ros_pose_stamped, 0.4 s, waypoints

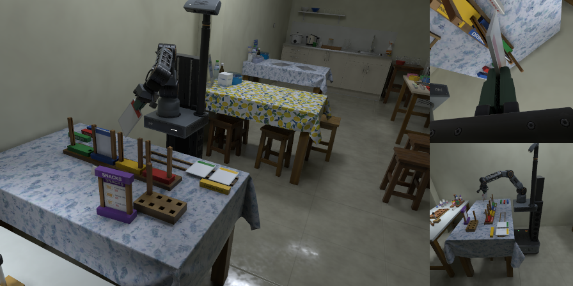R 559 159 378, 17 -54 -82, 87 -32 39, 3. Base. Camera 1617 1017 839, -83 -36 -42, -43 90 8
pose: {position: {x: 0.5595, y: 0.1593, z: 0.3778}, orientation: {x: 0.808, y: 0.509, z: -0.076, w: 0.287}}
gripper: {position: 0.0031}
base: {forward: 0.0000, left: 0.0000, turn_left: 0.000}

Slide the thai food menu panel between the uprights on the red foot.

pose: {position: {x: 0.5560, y: 0.2238, z: 0.3817}, orientation: {x: 0.754, y: 0.646, z: -0.033, w: 0.113}}
gripper: {position: 0.0006}
